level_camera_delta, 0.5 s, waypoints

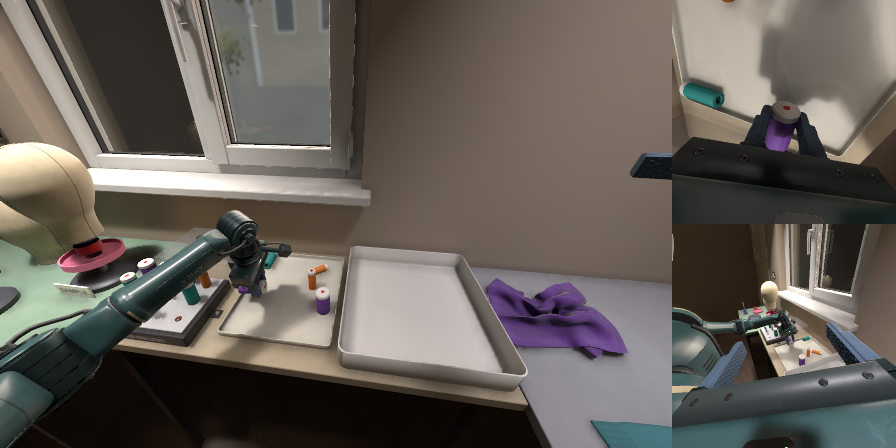R 251 64 143, -87 7 49, 48 -17 86, 110. L -204 436 432, -3 97 22, -9 22 -97, 35. Base. Camera 493, 0 50 87, 100 0 0

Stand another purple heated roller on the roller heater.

R500500500 L435386473526474444465 B500500500
